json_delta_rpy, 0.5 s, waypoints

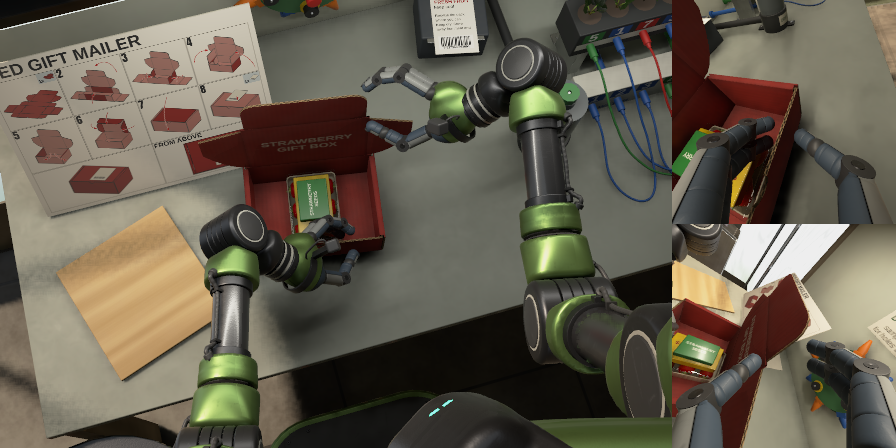R 586 -119 1046, 47 84 -27, 68 -14 72, 49, tips 0 -34 145, 12 33 146, -12 32 147. L 440 -35 869, 26 -71 -66, -96 -11 -26, 21, tips 0 20 145, 12 -18 147, -12 -18 147. Base. Camera 88 78 2168, 29 -8 -95, -27 -96 0

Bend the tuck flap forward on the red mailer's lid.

{"right": {"position": {"x": 5.1, "y": 30.3, "z": -5.5}, "rotation": {"roll": -4.0, "pitch": -12.4, "yaw": 7.9}, "thumb": {"thumb_x": 0.0, "thumb_y": 0.1, "thumb_z": 0.0}, "index": {"index_x": 0.0, "index_y": 0.3, "index_z": 0.0}, "middle": {"middle_x": 0.0, "middle_y": 0.1, "middle_z": 0.0}}, "left": {"position": {"x": 1.4, "y": -3.8, "z": -3.0}, "rotation": {"roll": -0.3, "pitch": 0.5, "yaw": 0.0}, "grip": 0.04, "thumb": {"thumb_x": 0.0, "thumb_y": -7.7, "thumb_z": 0.0}, "index": {"index_x": 0.0, "index_y": 9.2, "index_z": 0.0}, "middle": {"middle_x": 0.0, "middle_y": 9.4, "middle_z": 0.0}}, "base": {"forward": 0.2, "left": 0.2, "turn_left": 0.0}}
